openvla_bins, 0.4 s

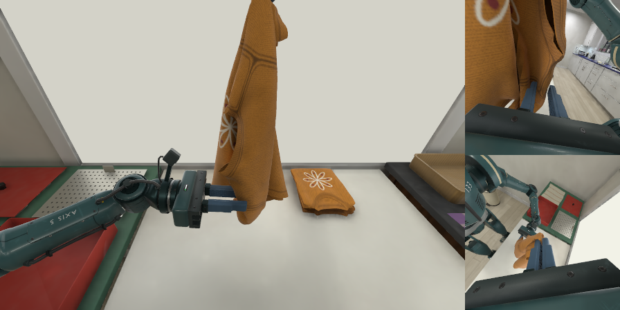R 53 -231 281, -71 65 27, -54 -75 38, 2. L 16 89 407, 100 6 3, -1 58 -82, 23. Base. Head 0 35. Camera 1357, 0 -82 -57

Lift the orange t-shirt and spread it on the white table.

128 128 128 128 128 128 0 135 128 127 128 128 128 51 128 128 128 128 128
